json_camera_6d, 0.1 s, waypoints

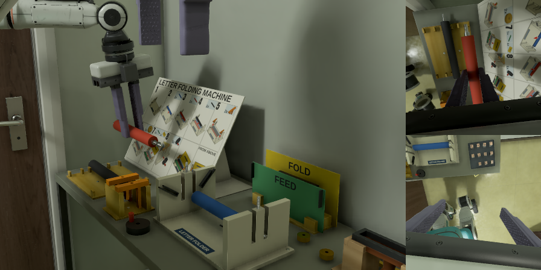R -34 -98 444, 0 96 27, 38 25 -89, 128. L -164 -12 1031, 11 93 34, 81 -28 52, 25. Base. Camera 1140, 0 -96 -27
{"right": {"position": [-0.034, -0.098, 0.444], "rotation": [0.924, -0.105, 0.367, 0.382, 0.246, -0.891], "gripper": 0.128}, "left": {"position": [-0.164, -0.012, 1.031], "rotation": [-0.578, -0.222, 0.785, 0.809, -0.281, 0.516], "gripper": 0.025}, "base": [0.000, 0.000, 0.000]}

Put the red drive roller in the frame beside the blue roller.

{"right": {"position": [-0.034, -0.098, 0.445], "rotation": [0.924, -0.106, 0.367, 0.382, 0.246, -0.891], "gripper": 0.128}, "left": {"position": [-0.087, -0.020, 0.908], "rotation": [-0.575, -0.220, 0.788, 0.729, -0.575, 0.372], "gripper": 0.015}, "base": [0.000, 0.000, 0.000]}
